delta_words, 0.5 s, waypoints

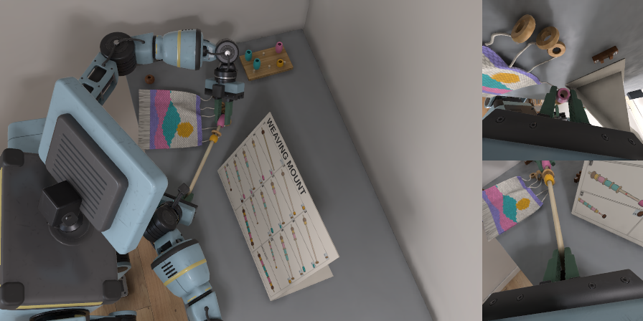R -111 1393 550, 27 71 65, 93 -1 -38, 9. L -12 1366 792, -5 70 -71, 86 -34 -39, 23. Base. Camera 1440, 3 90 43, 100 -3 0

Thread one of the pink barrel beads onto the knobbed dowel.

R right 0 tipaway 0 close 9 L left 14 down 4 near 33 tipaway 0 close 23 B500500500
